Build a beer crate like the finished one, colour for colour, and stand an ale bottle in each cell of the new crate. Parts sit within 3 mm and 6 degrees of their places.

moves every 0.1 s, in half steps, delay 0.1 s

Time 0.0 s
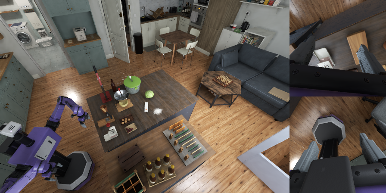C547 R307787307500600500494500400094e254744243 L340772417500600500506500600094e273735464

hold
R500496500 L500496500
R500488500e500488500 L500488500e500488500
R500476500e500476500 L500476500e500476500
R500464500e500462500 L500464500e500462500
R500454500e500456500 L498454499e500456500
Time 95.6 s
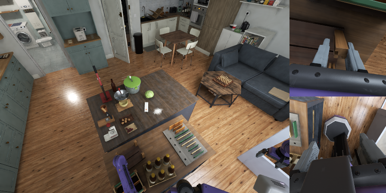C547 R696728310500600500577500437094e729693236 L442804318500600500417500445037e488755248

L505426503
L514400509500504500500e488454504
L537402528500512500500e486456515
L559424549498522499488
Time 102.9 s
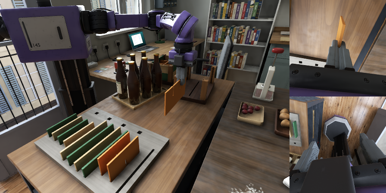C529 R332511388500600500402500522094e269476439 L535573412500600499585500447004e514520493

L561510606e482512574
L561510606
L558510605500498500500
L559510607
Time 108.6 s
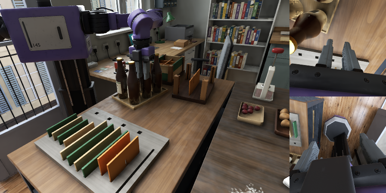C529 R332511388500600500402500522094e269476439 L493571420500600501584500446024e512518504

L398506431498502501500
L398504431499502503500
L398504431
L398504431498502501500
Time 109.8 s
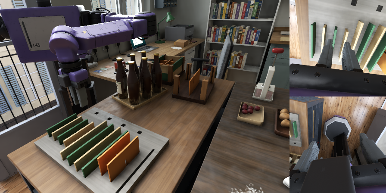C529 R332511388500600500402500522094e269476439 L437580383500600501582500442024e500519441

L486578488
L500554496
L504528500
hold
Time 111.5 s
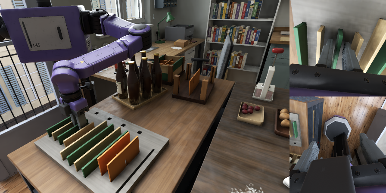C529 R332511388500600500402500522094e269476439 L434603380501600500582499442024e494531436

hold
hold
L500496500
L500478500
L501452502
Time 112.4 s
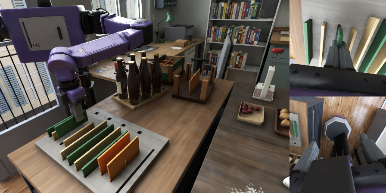C529 R332511388500600500402500522094e269476439 L435590381500600499581499442006e496525437

L595438546502532499500e558476582
L610460551503538501500e558490596
L616478554503540501500e554496605
L619486554502540499500e543500607
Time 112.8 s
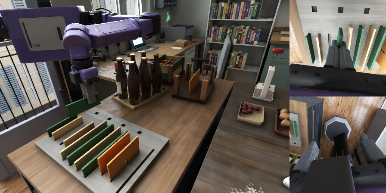C529 R332511388500600500402500522094e269476439 L450577388500600499569499428006e506520451

L617490555502540499500
L619490554502540499500
L619490554502540499500
L619490554502540499500
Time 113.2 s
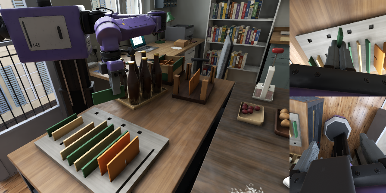C529 R332511388500600500402500522094e269476439 L472574398500600500549500413006e513519471

L617490555499540498500
L617490555499540498500
L617488555500540500500
L618488553502540499500
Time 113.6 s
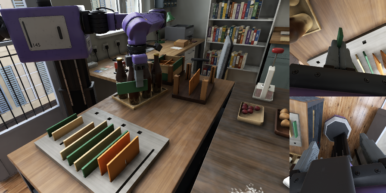C529 R332511388500600500402500522094e269476439 L494572408500600499524499403006e514518490

L616490554502540499500
L616490554501540497500
L616490554500540500500
L616488554500540500500
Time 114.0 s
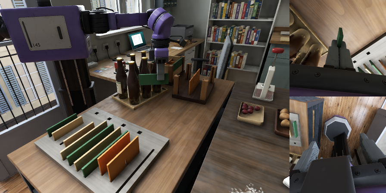C529 R332511388500600500402500522094e269476439 L516570418500600500498500400006e512518502

L616488554500540500500e493500527
L615490552501540497500e495500519
L615494552501540497500e498500508
L612498550501538497500
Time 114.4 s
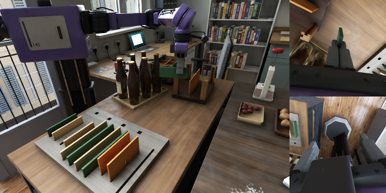C529 R332511388500600500402500522094e269476439 L538568428499600500473500404006e511518508

L590506541500532500500
L564512529499524498500
L537514515499514498500
L517512506
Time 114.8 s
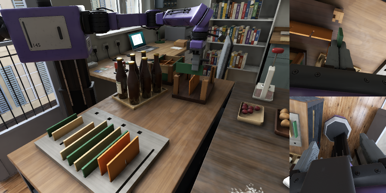C529 R332511388500600500402500522094e269476439 L556569437499600500453499412006e511519507

L504508500502502499500
hold
hold
hold
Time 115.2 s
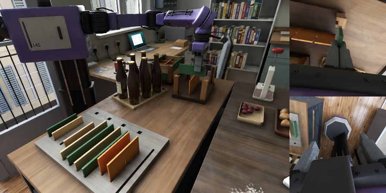C529 R332511388500600500402500522094e269476439 L558571437500600500451500413006e511519507

L499506503
L498514504
L497518502
L498516501
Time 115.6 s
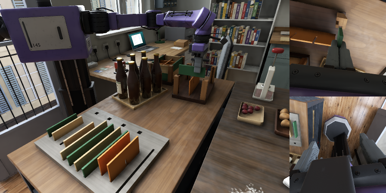C529 R332511388500600500402500522094e269476439 L558572438500600500451500413006e511519507

L500518500
L500522500
L498518501
hold
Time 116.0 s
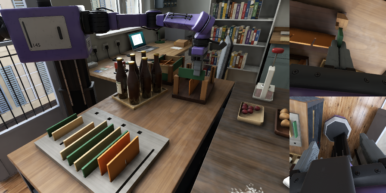C529 R332511388500600500402500522094e269476439 L558576438500600500451500413006e511520507

hold
hold
L500514500
L500530500
L500550500
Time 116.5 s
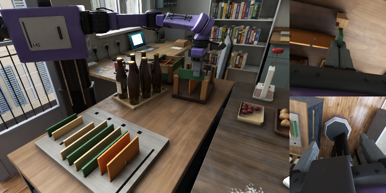C529 R332511388500600500402500522094e269476439 L558577438500600500451500413006e511520507

L499562498
L500568500
L500568500
L501562502
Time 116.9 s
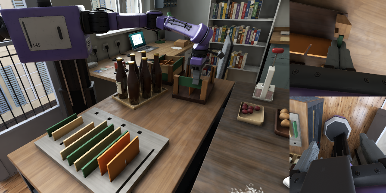C529 R332511388500600500402500522094e269476439 L557588437500600501451500413006e511520506

L500554500
L500536500
L500522500499500498511
hold
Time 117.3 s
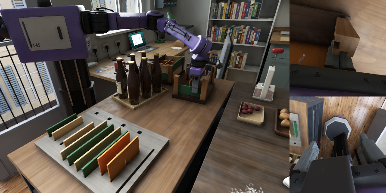C529 R332511388500600500402500522094e269476439 L558599438500600500451500413006e512521504

L498502501500500500500
hold
hold
hold
L500480500
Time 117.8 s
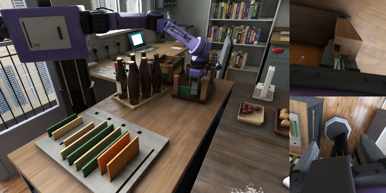C529 R332511388500600500402500522094e269476439 L558600438500600500451500413017e512521504

L500456500
L500424500
L500404504500496500500
L505394516500480500500
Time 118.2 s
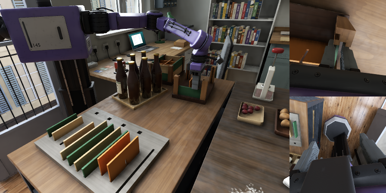C529 R332511388500600500402500522094e269476439 L558590438500600500451500413017e511521506

L510404532500460500500
L517436548500440500500
L520470560501426502519
L524492567501416502500
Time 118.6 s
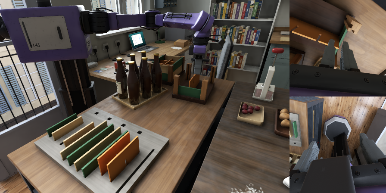C529 R332511388500600500402500522094e269476439 L560575444501600500477500403017e510520511

L524498567501414502500
L524498567500414500500
L521498567500416500500
L521496567500416500500
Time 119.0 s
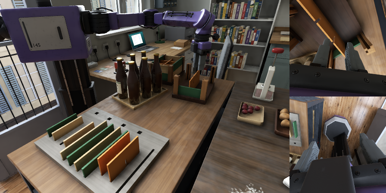C529 R332511388500600500402500522094e269476439 L564574457500600500532500405036e507519517

L521500567500416500500
L523510565500418500500
L522522559500426500500
L515534540500448500500
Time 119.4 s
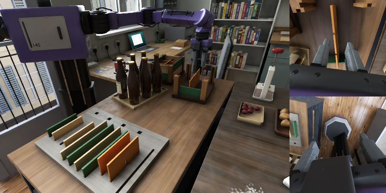C529 R332511388500600500402500522094e269476439 L568575469500600500576500435036e504516522

L507538524500472500500
L502532508500490500500
L501522502
hold
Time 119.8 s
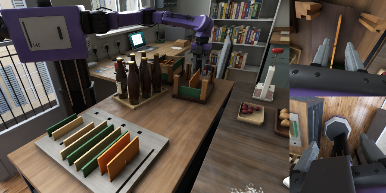C529 R332511388500600500402500522094e269476439 L570581473500600499587500451036e503516524

hold
hold
L500516500502500499500
L500532500
L500544500
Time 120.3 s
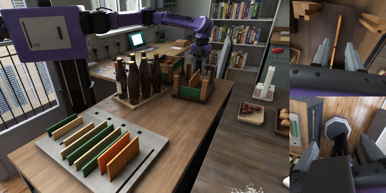C529 R332511388500600500402500522094e269476439 L570583473500600500587500450036e504517524

L500542500
L499532498500498500500
L500518500
L498508501
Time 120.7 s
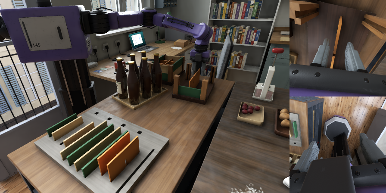C529 R332511388500600500402500522094e269476439 L570591473500600500587500451036e504518522

hold
hold
L500500500500500500497
L500500500500500500496
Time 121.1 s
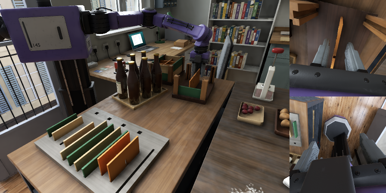C529 R332511388500600500402500522094e269476439 L570592473500600500587500451036e504518522

hold
L500498500500500500497
hold
L500500500500500500497
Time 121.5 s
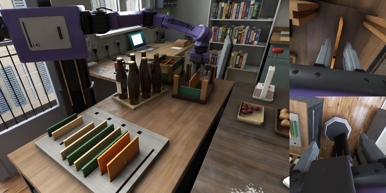C529 R332511388500600500402500522094e269476439 L570592473500600500587500451029e504518522

hold
L500500500500500500497
hold
L500500500500500500497
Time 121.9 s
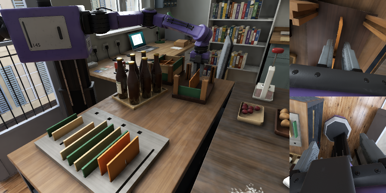C529 R332511388500600500402500522094e269476439 L570592473500600500587500451023e504518522

hold
L500500500500500500497
hold
L499498498500500500497
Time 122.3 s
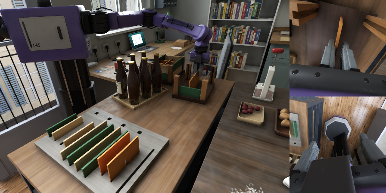C529 R332511388500600500402500522094e269476439 L570592473500600500587500451017e504518522

hold
L500500500500500500497
hold
L500500500500500500497
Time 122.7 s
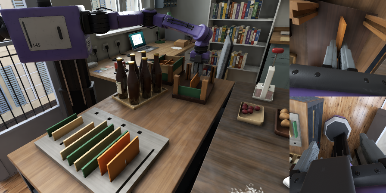C529 R332511388500600500402500522094e269476439 L570591473500600500587500451011e504518522

hold
L500500500500500500497
hold
hold
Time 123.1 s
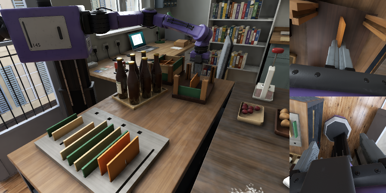C529 R332511388500600500402500522094e269476439 L570592473500600500587500451005e504518522

hold
hold
L500500500500500500522
hold
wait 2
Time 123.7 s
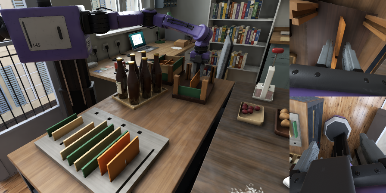C529 R332511388500600500402500522094e269476439 L570592473500600500587500451026e504518522

hold
hold
hold
hold
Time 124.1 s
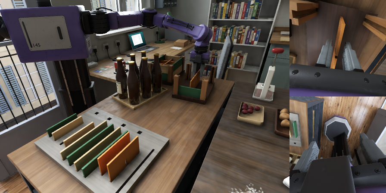C529 R332511388500600500402500522094e269476439 L570592473500600500587500451026e504518522

L498478501
L498452501
L494416494500504500500
L486398485500510500500
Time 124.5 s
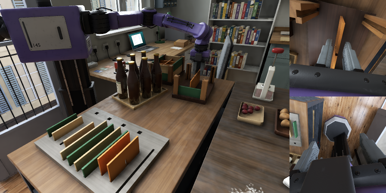C529 R332511388500600500402500522094e269476439 L570588473500600500587500451026e504517523

L466406460500526500500
L444430433500542500500
L428466415503554501500
L421492412503558501500
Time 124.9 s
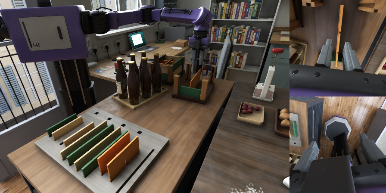C529 R332511388500600500402500522094e269476439 L564571467501600500579499439026e503514524

L418508410501560502500
L415514413498560501500
L412518415498560501500
L411518418500560500500
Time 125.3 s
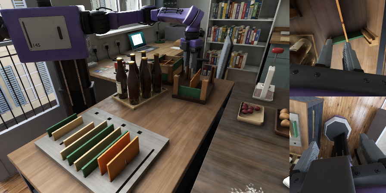C529 R332511388500600500402500522094e269476439 L549571450501600501550500414026e505514521

L409516419501560502500
L409516419501560502500
L407518423498560501500
L405518427498560501500
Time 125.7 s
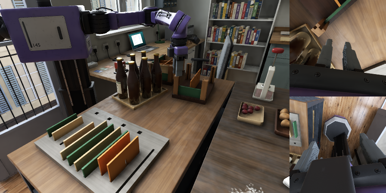C529 R332511388500600500402500522094e269476439 L532574435501600501513501401026e508516514

L403516428498560501500
L402516430500560500500
L400516431500558500500
L397518434500558500500
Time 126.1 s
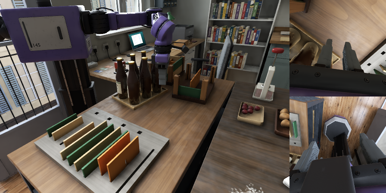C529 R332511388500600500402500522094e269476439 L514578421501600500474501403026e512517504

L396518436501560502500
L396516439499560503500
L393516443498560501500
L393516446498558501500
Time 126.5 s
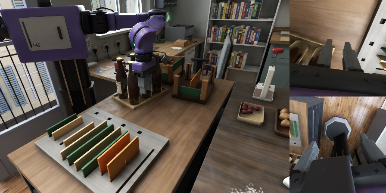C529 R332511388500600500402500522094e269476439 L495581408501600501439501421026e514519489

L392518448500558500500
L390516449500560500500
L390518452500560500500e478512401
L388516453499560503500e474516406
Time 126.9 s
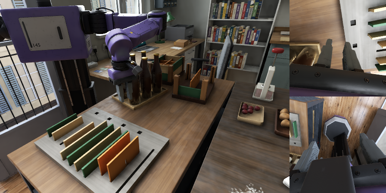C529 R332511388500600500402500522094e269476439 L474584398501600500414501450026e513520472

L385516457499558503500e464522405
L385516460498560501500
L385516464498560501500
L385518464498560501500
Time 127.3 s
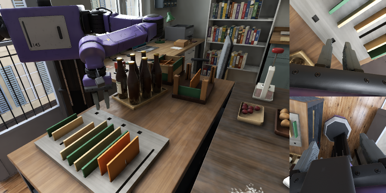C529 R332510388500600500402500522094e268475439 L453587390501600500401501487026e507523453

L384516467501558502500e436522413
L384518470501558502500e429522417
L383518472500558500500e424526424
L387516475498558501500e423524434
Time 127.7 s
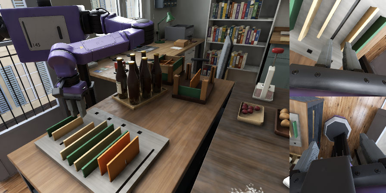C529 R332511388500600500402500522094e269476439 L431591384501600501403500526026e495527437

L405512482498548501500e436524452
L432508487499534503500e453516468
L463504492498518501500
L486502497
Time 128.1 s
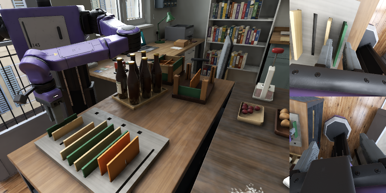C529 R331511388500600500402500522094e269476439 L413593380501600501416500555026e482531426

L499500498498502501500
hold
hold
L501518502
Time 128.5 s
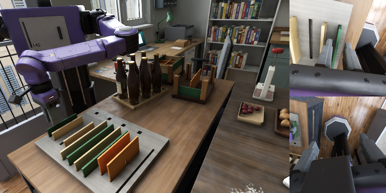C529 R332511388500600500402500522094e269476439 L411594379500600500418500558026e481531425

L503536501
L503548501501500502500
L502544499
L500530500
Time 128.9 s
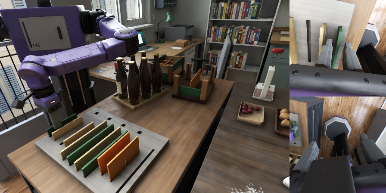C529 R332511388500600500402500522094e269476439 L411599379500600500418500558026e481533426

L500516500
hold
hold
hold
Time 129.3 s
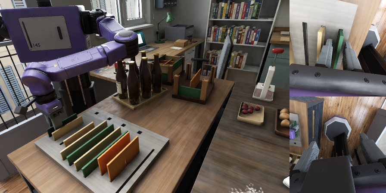C529 R332511388500600500402500522094e269476439 L411603379499600500418499558026e480535426

L500500500500500500474
hold
hold
hold
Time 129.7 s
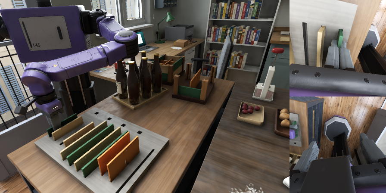C529 R332511388500600500402500522094e269476439 L411603379499600500418499558006e480535426

L501488502
L501468502e504488500
L500438500e505474497
L502408499e506456494
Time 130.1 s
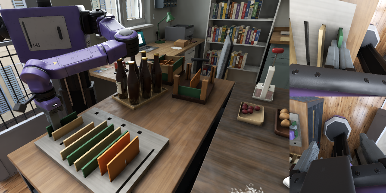C529 R332511388500600500402500522094e269476439 L411599379499600500418499558006e481534426

L517392501500494500500e521444504
L544396504502488499500e536446518
L577420507502482499500
L604450510502478499500
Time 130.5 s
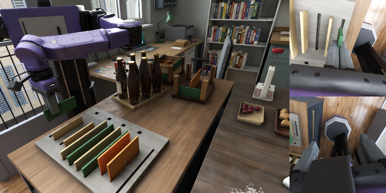C529 R331511388500600500402500522094e269476439 L416581380499600500416499554006e484525427

L620476514502474499500
L627488517502472499500e572494578
L626492520502470499500
L626492523502470499500
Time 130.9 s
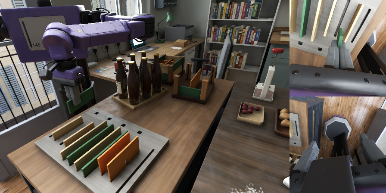C529 R332511388500600500402500522094e269476439 L438576382499600500408499539006e497521438

L623492526502470499500
L624492531500470500500
L623492534500470500500
L622490536502472499500e530498589
